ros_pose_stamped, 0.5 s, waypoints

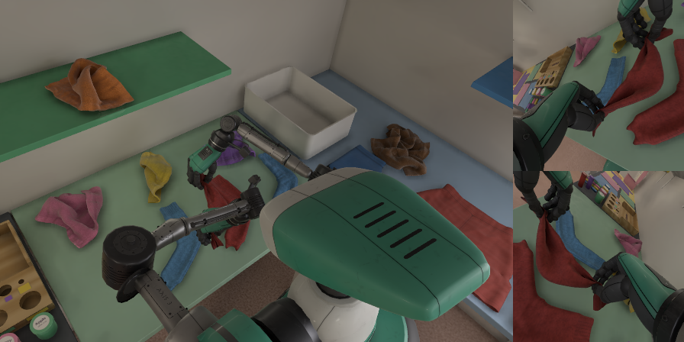R 613 -111 87, 0 1 -100, 7 100 1, 1, tips 16 41 123, 21 58 125, 4 57 125, -13 54 122, -27 55 109. L 440 -25 86, 0 0 -100, -80 -60 0, 1, tips 16 -43 122, 21 -59 125, 4 -59 124, -12 -55 121, -28 -57 109. Base. Camera -59 352 1015, 48 -50 -72, -65 -76 9
right_pose: {position: {x: 0.6127, y: -0.1106, z: 0.0869}, orientation: {x: -0.036, y: -0.999, z: -0.006, w: 0.001}}
right_gripper: {position: 0.0014}
right_thumb: {thumb_x: 0.0155, thumb_y: 0.0409, thumb_z: 0.1227}
right_index: {index_x: 0.0205, index_y: 0.0580, index_z: 0.1252}
right_middle: {middle_x: 0.0044, middle_y: 0.0567, middle_z: 0.1245}
right_ring: {ring_x: -0.0126, ring_y: 0.0536, ring_z: 0.1217}
right_little: {little_x: -0.0273, little_y: 0.0548, little_z: 0.1092}
left_pose: {position: {x: 0.4404, y: -0.0250, z: 0.0860}, orientation: {x: -0.894, y: 0.448, z: 0.002, w: 0.000}}
left_gripper: {position: 0.0008}
left_thumb: {thumb_x: 0.0157, thumb_y: -0.0430, thumb_z: 0.1224}
left_index: {index_x: 0.0209, index_y: -0.0588, index_z: 0.1252}
left_middle: {middle_x: 0.0041, middle_y: -0.0588, middle_z: 0.1242}
left_ring: {ring_x: -0.0121, ring_y: -0.0546, ring_z: 0.1215}
left_little: {little_x: -0.0275, little_y: -0.0572, little_z: 0.1094}
base: {forward: 0.0000, left: 0.0000, turn_left: 0.000}

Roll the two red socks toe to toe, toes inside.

right_pose: {position: {x: 0.6134, y: -0.1096, z: 0.0863}, orientation: {x: -0.036, y: -0.999, z: -0.005, w: 0.001}}
right_gripper: {position: 0.0000}
right_thumb: {thumb_x: 0.0157, thumb_y: 0.0470, thumb_z: 0.1205}
right_index: {index_x: 0.0211, index_y: 0.0544, index_z: 0.1235}
right_middle: {middle_x: 0.0044, middle_y: 0.0544, middle_z: 0.1236}
right_ring: {ring_x: -0.0126, ring_y: 0.0542, ring_z: 0.1217}
right_little: {little_x: -0.0272, little_y: 0.0548, little_z: 0.1092}
left_pose: {position: {x: 0.4411, y: -0.0241, z: 0.0856}, orientation: {x: -0.894, y: 0.447, z: 0.003, w: 0.000}}
left_gripper: {position: 0.0003}
left_thumb: {thumb_x: 0.0165, thumb_y: -0.0489, thumb_z: 0.1204}
left_index: {index_x: 0.0210, index_y: -0.0543, index_z: 0.1236}
left_middle: {middle_x: 0.0042, middle_y: -0.0584, middle_z: 0.1246}
left_ring: {ring_x: -0.0121, ring_y: -0.0545, ring_z: 0.1215}
left_little: {little_x: -0.0273, little_y: -0.0578, little_z: 0.1094}
base: {forward: -0.0001, left: -0.0829, turn_left: 0.000}
